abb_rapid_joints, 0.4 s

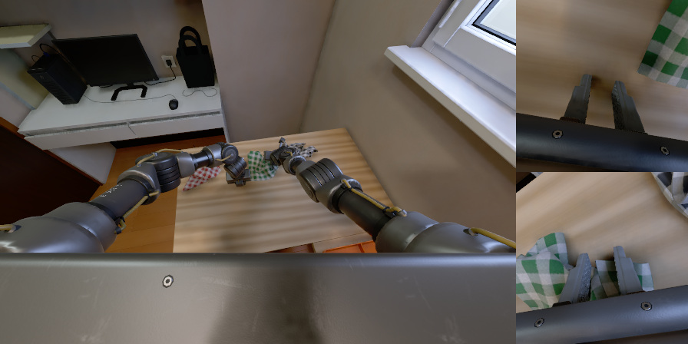R joints 47 -10 -30 11 -6 -21 40, 709 -69 27, 56 17 -81, 0 -98 -21, 28. L joints 54 8 -88 57 -58 -32 136, 542 89 28, 16 -1 -99, 14 -99 4, 26. Torso joints 915. Base. Head 0 58. Camera 119 0 816, 53 0 -85, 0 -100 0
T_ROB_R: MoveAbsJ [46.9,-10.1,-29.6,10.6,-6.2,-20.9,40.4], vmax, fine, tool0;
T_ROB_R: g_MoveTo 28.4;
T_ROB_L: MoveAbsJ [54.3,7.8,-88.3,56.9,-57.5,-32.4,136.4], vmax, fine, tool0;
T_ROB_L: g_MoveTo 25.9;
Set_torso [914.6];
Set_base [0.0,0.0,0.0];
Set_head [0.0,58.1];

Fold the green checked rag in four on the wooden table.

T_ROB_R: MoveAbsJ [46.4,-9.7,-31.1,12.2,-6.5,-21.8,41.9], vmax, fine, tool0;
T_ROB_R: g_MoveTo 20.4;
T_ROB_L: MoveAbsJ [54.4,7.9,-88.2,57.1,-57.7,-32.5,136.5], vmax, fine, tool0;
